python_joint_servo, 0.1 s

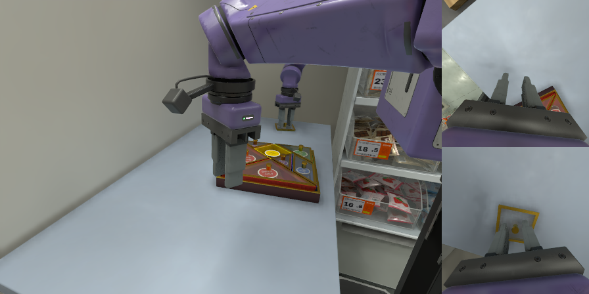R joints 147 27 -12 118 139 31 -130, 407 -379 24, 0 1 -100, 80 60 1, 30. L joints 143 77 40 120 -47 -105 -59, 420 340 153, 1 0 -100, 76 -65 0, 30. Torso joints 727. Base. Camera 306 675 355, 32 -86 -40, -93 -36 1
right.servo_j([2.563, 0.465, -0.212, 2.064, 2.424, 0.534, -2.262])
right.gripper.move(0.030)
left.servo_j([2.498, 1.341, 0.695, 2.103, -0.825, -1.824, -1.029])
left.gripper.move(0.030)
torso.move(0.727)
base.move(0.000, 0.000, 0.000)

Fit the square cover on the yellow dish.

right.servo_j([2.569, 0.465, -0.216, 2.069, 2.423, 0.526, -2.259])
right.gripper.move(0.000)
